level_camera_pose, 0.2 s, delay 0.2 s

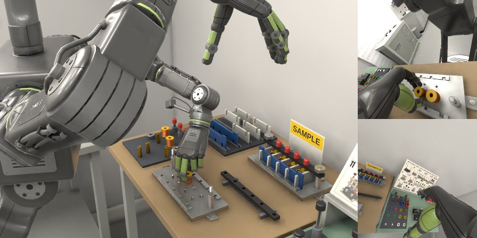R 101 208 678, 0 100 0, 99 0 11, 96, tips 15 -12 123, 21 106 124, 4 106 125, -13 107 122, -28 104 102. L 4 649 999, -2 100 0, 39 0 92, 26, tips 15 -24 124, 24 -64 126, 6 -67 125, -10 -42 58, -22 -41 52. Base. Camera 1542, -1 43 90, 100 3 0
R525552419500600500599500511096t500500500i500500500m500500500r500500500l500500500 L501662500498600500539500592026t500500500i500500500m500500500r500500500l500500500 B500500500

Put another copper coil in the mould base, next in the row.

L501655500498600500539500592040t500505500i500489500m500492500r500501506l501502505
